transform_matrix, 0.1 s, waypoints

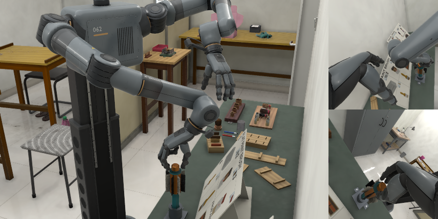R 509 -10 224, 0 0 -100, -57 -82 0, 36, tips 17 21 124, 26 73 125, 6 73 125, -13 40 66. L 472 193 434, -3 -16 -99, -98 18 0, 96, tips 17 13 122, 29 -106 123, 6 -107 125, -18 -107 121. Base. Camera 1329 -672 885, -73 55 -39, 61 80 -1
right matrix: 0.823 -0.568 0.001 0.509 -0.568 -0.823 0.000 -0.010 0.001 -0.001 -1.000 0.224; gripper: 0.036; thumb: 0.017 0.021 0.124; index: 0.026 0.073 0.125; middle: 0.006 0.073 0.125; ring: -0.013 0.040 0.066
left matrix: -0.174 -0.984 -0.026 0.472 -0.972 0.176 -0.158 0.193 0.160 -0.002 -0.987 0.434; gripper: 0.096; thumb: 0.017 0.013 0.122; index: 0.029 -0.106 0.123; middle: 0.006 -0.107 0.125; ring: -0.018 -0.107 0.121
base: 0.000 0.000 0.000

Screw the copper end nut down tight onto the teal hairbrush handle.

right matrix: 0.823 -0.568 0.001 0.509 -0.568 -0.823 0.000 -0.010 0.001 0.000 -1.000 0.225; gripper: 0.032; thumb: 0.017 0.024 0.124; index: 0.026 0.070 0.125; middle: 0.006 0.070 0.125
left matrix: -0.174 -0.984 -0.026 0.472 -0.972 0.176 -0.158 0.192 0.161 -0.002 -0.987 0.434
